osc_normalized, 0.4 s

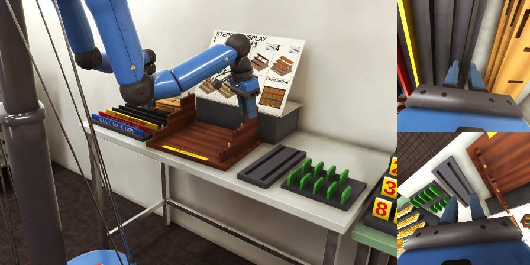R 514 -283 213, 24 0 -97, 2 100 0, 30. L 461 364 58, 0 0 -100, 94 33 0, 26. Base. Camera -240 -1192 636, 49 78 -39, 85 -53 0

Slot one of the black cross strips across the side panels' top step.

[0.000, 0.000, 0.000, 0.000, 0.000, 0.000, 0.37, -0.004, 0.003, -0.114, 0.000, 0.000, 0.000, 0.45, 0.000, 0.000, 0.000]
